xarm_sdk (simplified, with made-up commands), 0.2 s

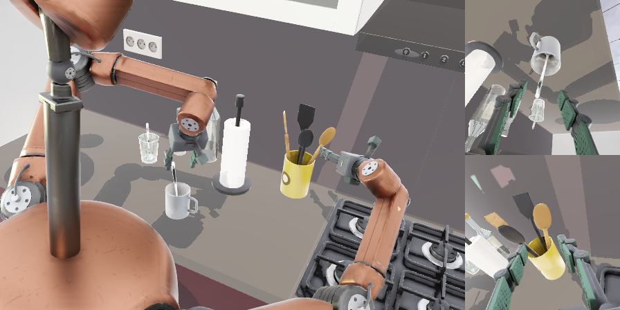R 872 -83 246, 59 75 -31, 73 -65 -20, 60. L 518 230 211, 25 45 -86, -87 50 1, 60. Camera -228 -565 897, 67 54 -51, 66 -74 8
right.set_servo_cartesian([871.8, -82.7, 246.3, -147.1, -68.3, 17.2])
right.set_gripper_position(368)
left.set_servo_cartesian([517.8, 229.6, 211.0, 179.6, 30.9, -120.2])
left.set_gripper_position(372)

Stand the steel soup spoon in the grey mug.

finish()
